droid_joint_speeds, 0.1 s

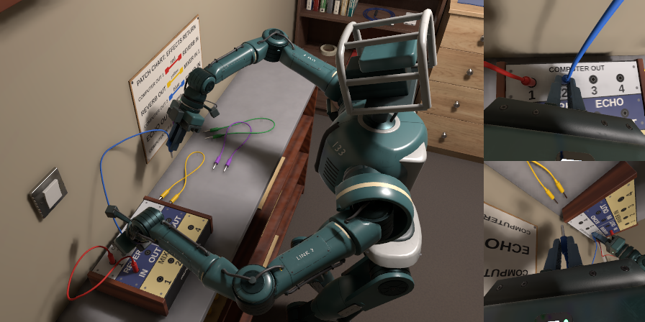R joints 107 32 -99 88 98 -56 12, 583 -55 221, 40 41 -82, -71 70 0, 13. L joints 78 39 -78 73 77 -56 4, 667 211 90, 51 -27 -82, -49 -87 -2, 13. Torso joints 371. Base. Camera 263 885 1078, 9 -72 -69, -99 -11 -1

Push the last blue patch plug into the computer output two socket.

[-0.01, -0.01, 0.00, -0.02, 0.00, 0.00, -0.01, 1.00, 0.00, -0.01, 0.00, -0.02, 0.01, 0.00, -0.01, 0.71, 0.000, 0.000, 0.000, 0.00]
